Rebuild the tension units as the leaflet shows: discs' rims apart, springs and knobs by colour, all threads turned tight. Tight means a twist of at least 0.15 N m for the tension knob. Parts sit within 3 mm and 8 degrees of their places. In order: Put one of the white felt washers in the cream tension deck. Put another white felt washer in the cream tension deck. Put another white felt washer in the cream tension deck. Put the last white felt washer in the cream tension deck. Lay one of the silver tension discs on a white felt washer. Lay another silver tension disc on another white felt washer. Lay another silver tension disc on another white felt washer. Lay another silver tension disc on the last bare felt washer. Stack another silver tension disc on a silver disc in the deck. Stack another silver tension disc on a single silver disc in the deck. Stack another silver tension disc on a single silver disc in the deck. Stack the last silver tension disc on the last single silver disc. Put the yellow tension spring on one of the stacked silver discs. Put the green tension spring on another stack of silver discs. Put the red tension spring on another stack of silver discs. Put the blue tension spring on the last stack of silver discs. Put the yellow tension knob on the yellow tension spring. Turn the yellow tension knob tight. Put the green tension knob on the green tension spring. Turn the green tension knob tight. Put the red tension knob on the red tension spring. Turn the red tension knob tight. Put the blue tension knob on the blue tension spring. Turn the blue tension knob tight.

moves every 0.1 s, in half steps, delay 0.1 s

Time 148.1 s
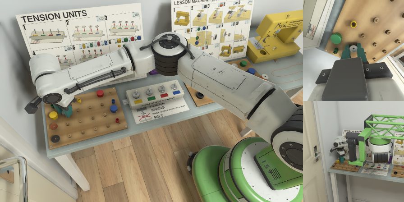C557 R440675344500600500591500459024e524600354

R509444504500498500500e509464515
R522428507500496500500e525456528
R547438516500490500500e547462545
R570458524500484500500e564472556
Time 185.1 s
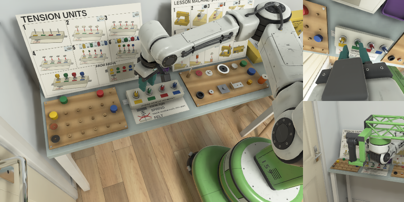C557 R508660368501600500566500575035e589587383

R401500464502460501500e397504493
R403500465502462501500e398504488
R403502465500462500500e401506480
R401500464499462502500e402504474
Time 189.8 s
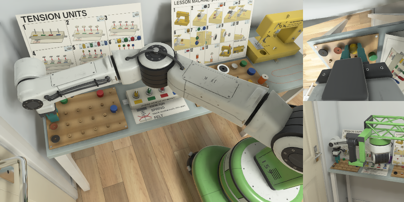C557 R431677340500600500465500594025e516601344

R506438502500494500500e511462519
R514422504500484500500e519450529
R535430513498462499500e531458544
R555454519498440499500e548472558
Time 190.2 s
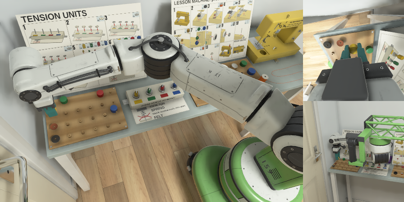C557 R433663341499600500457499590025e520593351

R570476524500424500500e560482565
R575488528500414500500e567484563
R580498528499412497500
R580498528498412499500
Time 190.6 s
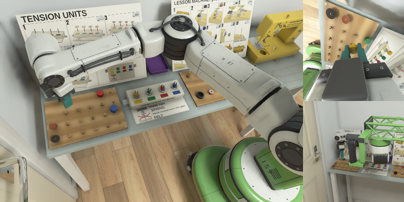C557 R448659346500600500414499552025e534589364

R580500528500410500500e573494550
R578496527500410500500e571490544
R579496525500410500500e573492538
R580498528498412499500e577496536
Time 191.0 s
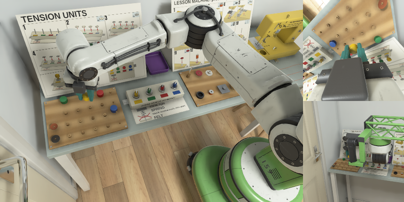C557 R465658352500600500401500487025e550588374

R580498528501412498500e577494531
R580498528501410498500
R578498527500410500500
R577496529498412499500e576486519
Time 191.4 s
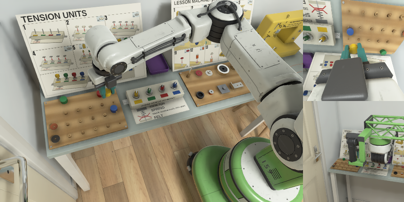C557 R482658358500600501430500429025e567588380

R578496527498412499500e578484515
R576498526500414500500e574486510
R564502523500426500500
R553506518500440500500
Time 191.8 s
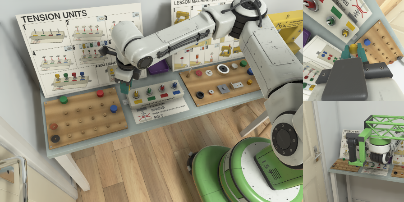C557 R498657364500600500486500401025e583585383

R533512512500462500500
R516518505500482500500
R504514501
hold
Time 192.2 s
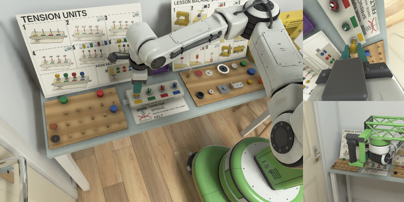C557 R504660366500600500511500401025e588587383

hold
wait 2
R498504499
R496512499
R497516498
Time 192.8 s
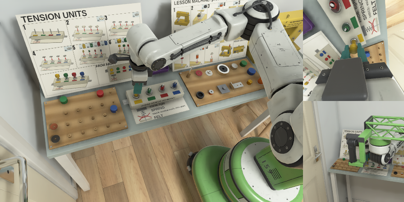C557 R504661366500600500510500401025e587588383

R500514500
R500512500
hold
hold
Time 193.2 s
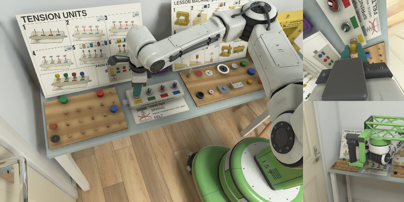C557 R504664366500600500510500401026e587589383

hold
R499498502500548500500
R499498502500598500500
R499498502500620500500e500508500
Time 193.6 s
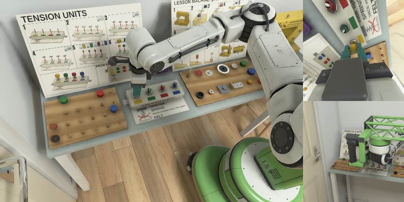C557 R504664366500600500487500401025e587590383

R499498502500622500500
R499498502500622500500
R499498502500622500500
R499498502500620500500e498512499
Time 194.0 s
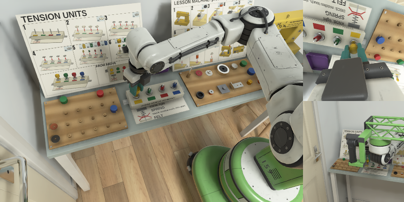C557 R504664366500600500414500448025e588593383

R499498502500620500500
R497498501500622500500e500508500
R497498501498622499500
R497498501498622499500
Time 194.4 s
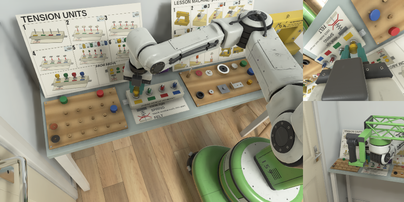C557 R504664366500600500406500534025e588596383

R497498501500622500500
R497498501500622500500e501514498
R497498501500622500500
R497498501500622500500e497516498
